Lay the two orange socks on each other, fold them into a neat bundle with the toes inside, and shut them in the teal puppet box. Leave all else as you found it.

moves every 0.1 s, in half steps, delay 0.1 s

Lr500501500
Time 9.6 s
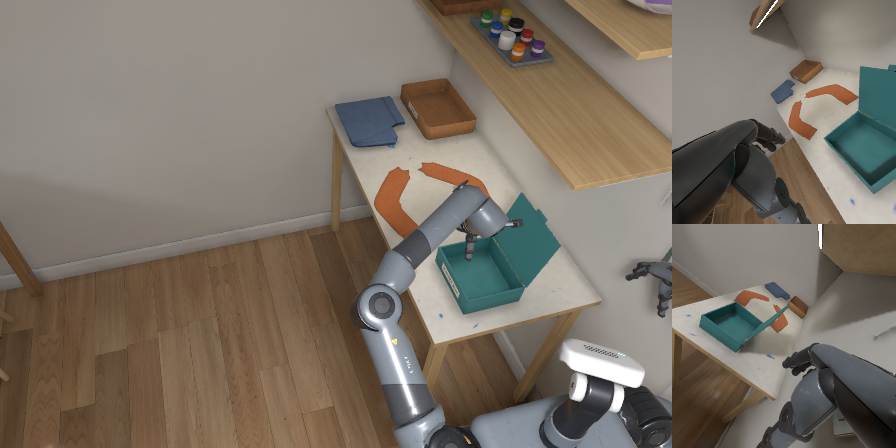C548 R711787455499600500475500597096t517487622i529606624m506607625r482607621e727800368 L589768484499600500525501403096t517513622i529394623m506393625r482393621e528729402

R483514507t500506502i499494501m500494500r501494500 L498520499500506500500t500495502i499506501m500506500r501506500
R460536519500502500500t500511502i499489501m500488500r501488500 L495550497500514500500t500489502i499511501m500512500r501512500
R438558530500504500500t500512501i499489501m500488500r501488500 L491580499500522500500i499511501m500512500r501512500
R421570537500506500500t500512500i499488500m500488500r501489500 L487600500499528498500t500489500i499512500m500512500r501512500
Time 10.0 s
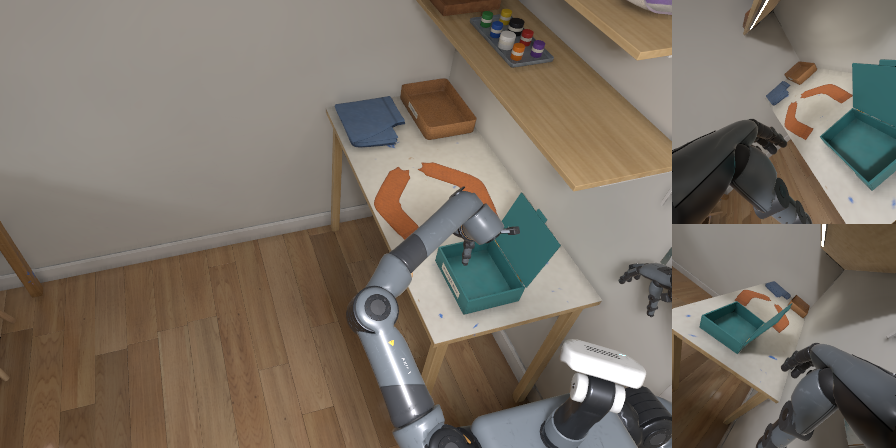C548 R706792458499600500476500597086t517495624i528597625m506598625r483598621e726801368 L589775484499600501518501402086t517505624i528403625m506402625r483402621e525731402

R412578540500506500500t500510500i499488500m500488500r501488500 L487610498499530498500t500490500i499512500m500512500r501512500
R408582541500504500500t500511500i499489500m500488500r501488500 L488612495500532500500t500490500i499511500m500512500r501512500
R406584541500504500500t500513500i499489500m500488500r501488500 L488616495500532500500t500489500i499511500m500512500r501512500
R409584543502506499500t500511500i499488500m500488500r501488500 L488618495499532498500t500490500i499510500m500511500r501511500
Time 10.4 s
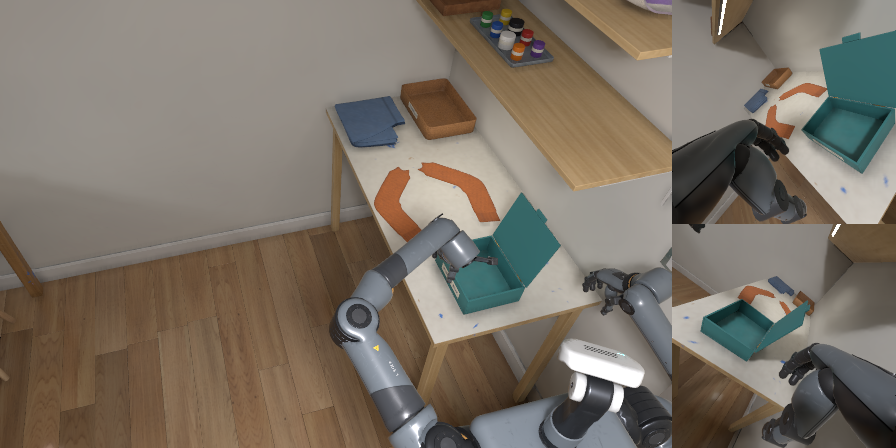C548 R686809466500600499480501598058t517509624i527583625m506584625r484583621e725802369 L586799483499600500495500400060t517493624i527417625m506416625r484417621e517743402

R412582542502506499500t500510500i499488500m500488500r501488500 L488614495499532498500t500491500i500505500m500505500r500505500
R416578538500506500500t500509500i499494500m500495500r500495500 L489608497499530498500t500502500i500501500m500501500r500503500
R425568536t500504500i500496500m500495500r500495500 L491594499499526498500t500491499i499507499m500504499
R437560532502504499500t500509498i499493498m500496499 L493582496502522499500t500499500i500502500m500502500
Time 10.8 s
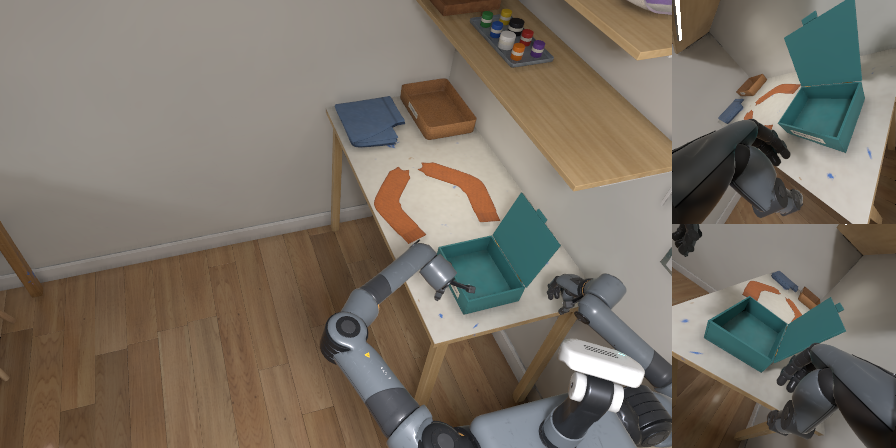C548 R667826474500600499483501599034t517521624i526571625m506572625r485572621e723803379 L583824483500600500472500404046t517486624i526424625m506423625r485425621e512756401

R458540521t500501500i500498500m500497500 L495554497502514499500t500495500m500502500r500501500
R481516508t500507498i500496499m500498499 L498524499500506500500t501488498i500505499m500504500
Rt501518496i499491498m500495499 Lt500499500i500499500m500500501
Rt500499500i500502500m500501500 L501498498m500499500
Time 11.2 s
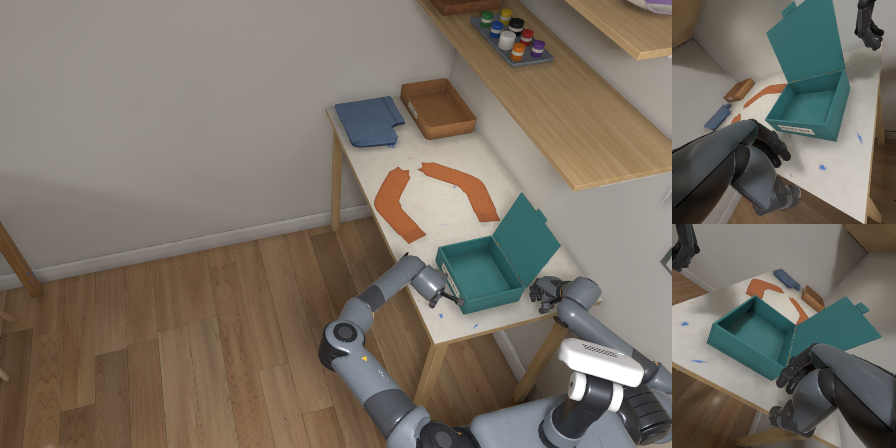C548 R659833478501600500485500599024t517527623i525566624m506568624r485569621e719807385 L582833483500600500464500407031t517476623i526429624m506428624r485426621e511763401

Rm500502501
Li500499500
R498500501 B501500501
B505500506
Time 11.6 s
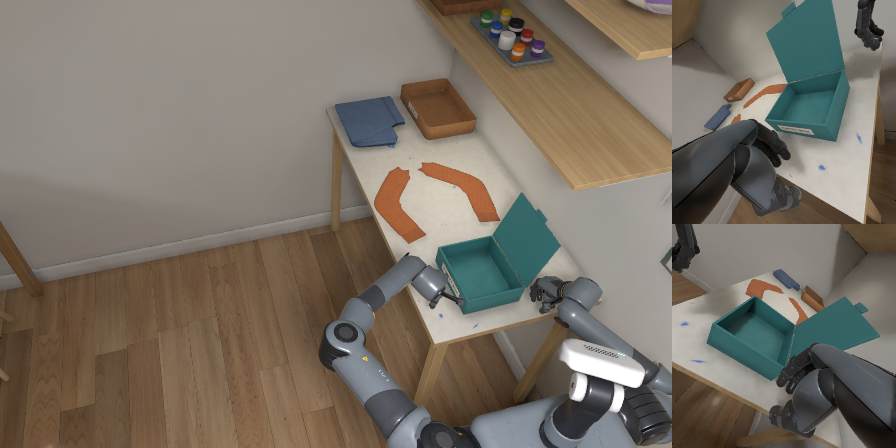C548 R659833478500600500485500599027t517525623i526569624m506569625r485569621e719807385 L582833483500600500464500407038t517481624i526426625m506426624r485426621e512763401

B512500516
B520501527
R495502506 L495504504 B528501538
L493504504 B535502546
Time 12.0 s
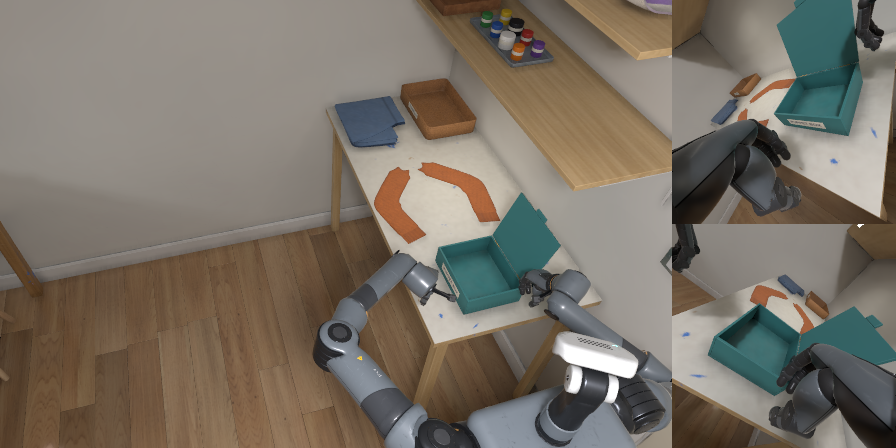C548 R649833486500600500479500598028t517524623i526569624m506569625r485569621e716807394 L573833486499600500469500405038t517481624i526426625m506426624r485426621e508763401

B542502554
R496500501 L496500501 B548503561
B552503567
B556504573
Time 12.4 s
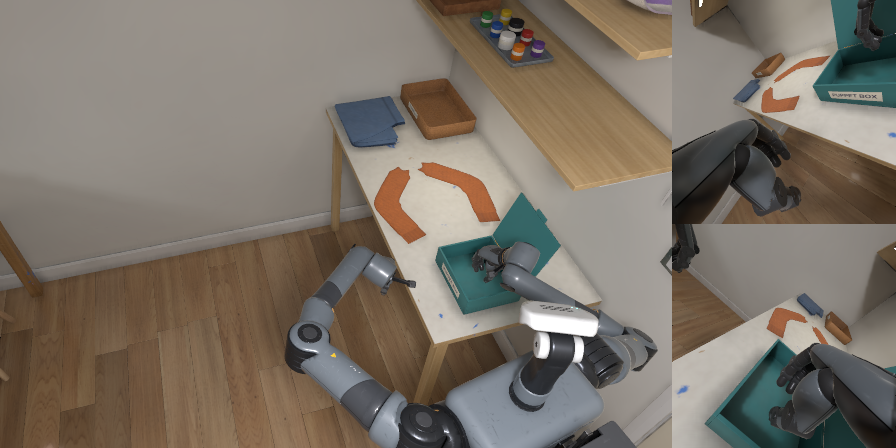C548 R616833508500600500463500593028t517524623i526569624m506569625r485569621e699807426 L541833495500600500486500401038t517481624i526426625m506426624r485426621e492763400

B560504576
L496502499 B561504577
R498500499 B563505579
B562505581
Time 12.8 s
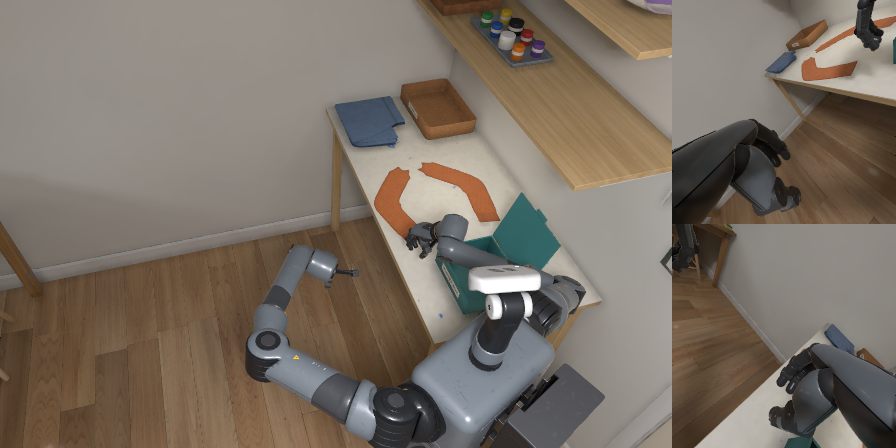C548 R567833528500600500442500582028t517524623i526569624m506569625r485569621e667807467 L496833498500600500509500400038t517481624i526426625m506426624r485426621e471763395

B560505577
B557504571
B554504568
B550504563
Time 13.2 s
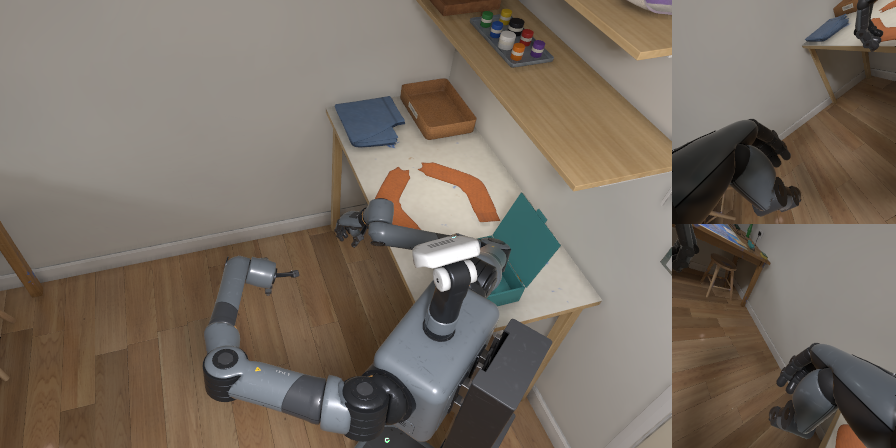C548 R513833536500600500425500566028t517524623i526569624m506569625r485569621e624807501 L451833491500600500532500405038t517481624i526426625m506426624r485426621e452763384

B545503556
B539502547
R504498499 L502498499 B531502538
B524502531
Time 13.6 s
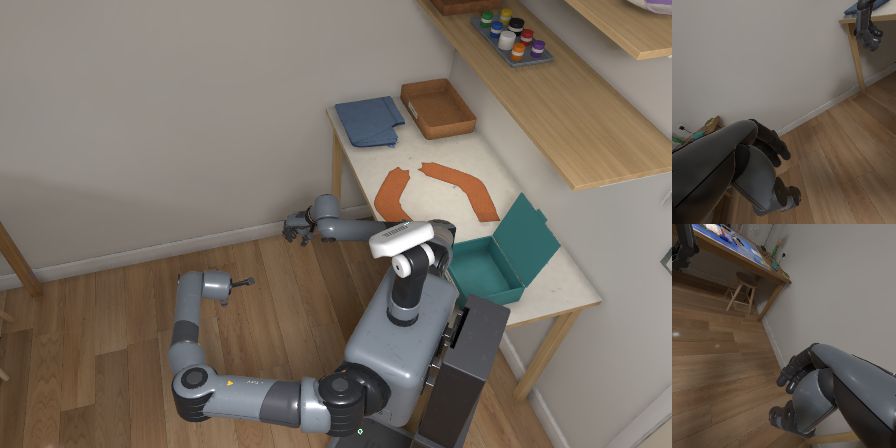C548 R474833534501600500415500553028t517524623i526569624m506569625r485569621e588807519 L421833479500600500547500412038t517481624i526426625m506426624r485426621e439763373

L506496500 B516501520
R506496500 B508501508
R507498502 L505498503 B504501502
B508501501
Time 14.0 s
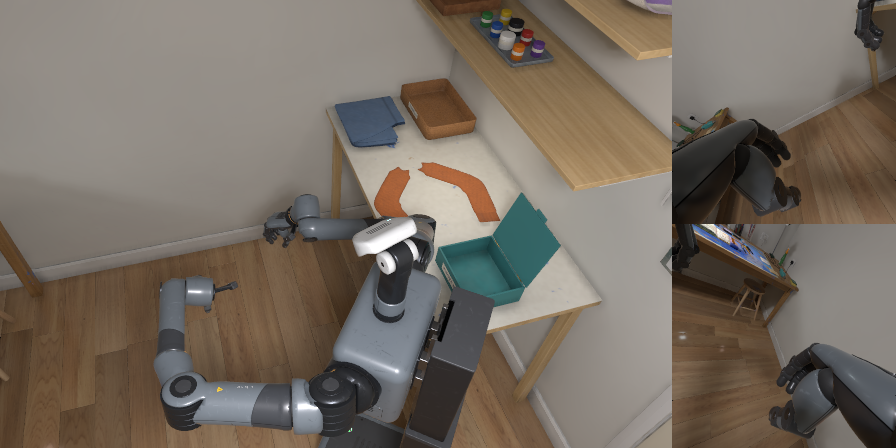C548 R463833533501600500412500548028t517524623i526569624m506569625r485569621e573807524 L412833475500600500552500414038t517481624i526426625m506426624r485426621e434763369

L502498499 B516501502
B525501501
B534501498
B542500495
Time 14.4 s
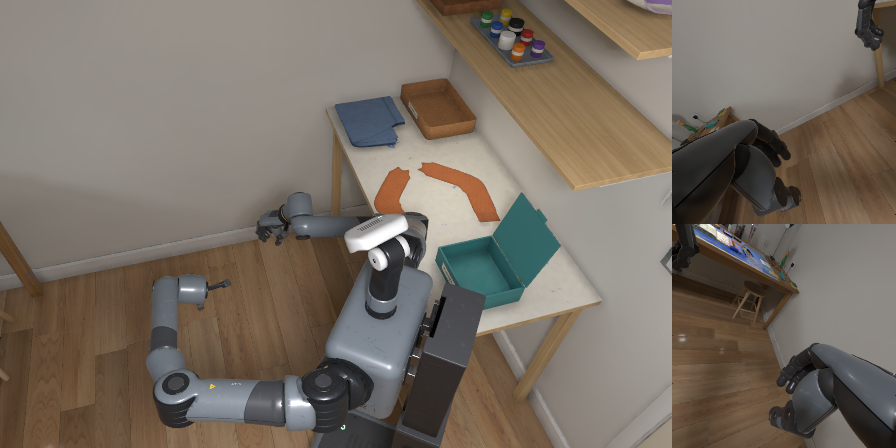C548 R455833535500600500412500547028t517524623i526569624m506569625r485569621e567807527 L405833476499600500553500415038t517481624i526426625m506426624r485426621e429763370

B548500493
B553500494
B559500494
B563499495
